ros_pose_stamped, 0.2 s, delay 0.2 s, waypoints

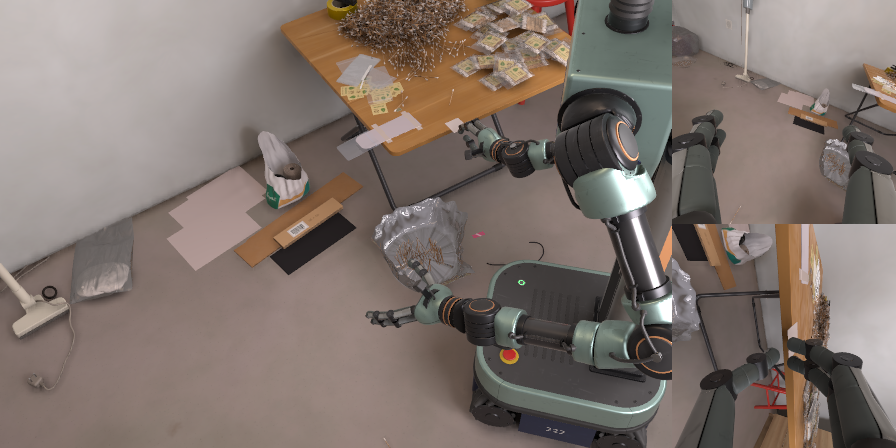R 354 -361 548, 66 -66 -35, 24 -25 94, 7, tips 0 -13 143, 12 11 145, -12 11 145. L 399 253 637, 84 -39 -37, -34 -92 18, 126, tips 0 75 145, 12 -74 147, -12 -74 147. Camera 146 1086 1853, 27 -61 -75, -95 -29 -10
right_pose: {position: {x: 0.3542, y: -0.3607, z: 0.5484}, orientation: {x: 0.758, y: 0.313, z: 0.220, w: 0.528}}
right_gripper: {position: 0.0071}
right_thumb: {thumb_x: 0.0000, thumb_y: -0.0133, thumb_z: 0.1432}
right_index: {index_x: 0.0115, index_y: 0.0114, index_z: 0.1451}
right_middle: {middle_x: -0.0115, middle_y: 0.0106, middle_z: 0.1453}
left_pose: {position: {x: 0.3993, y: 0.2532, z: 0.6374}, orientation: {x: 0.823, y: -0.097, z: 0.532, w: 0.173}}
left_gripper: {position: 0.1261}
left_thumb: {thumb_x: 0.0000, thumb_y: 0.0752, thumb_z: 0.1454}
left_index: {index_x: 0.0115, index_y: -0.0741, index_z: 0.1465}
left_middle: {middle_x: -0.0115, middle_y: -0.0741, middle_z: 0.1465}

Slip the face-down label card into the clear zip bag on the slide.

right_pose: {position: {x: 0.3568, y: -0.3619, z: 0.5484}, orientation: {x: 0.759, y: 0.313, z: 0.219, w: 0.527}}
right_gripper: {position: 0.0141}
right_thumb: {thumb_x: 0.0000, thumb_y: -0.0169, thumb_z: 0.1457}
right_index: {index_x: 0.0115, index_y: 0.0153, index_z: 0.1471}
right_middle: {middle_x: -0.0115, middle_y: 0.0154, middle_z: 0.1472}
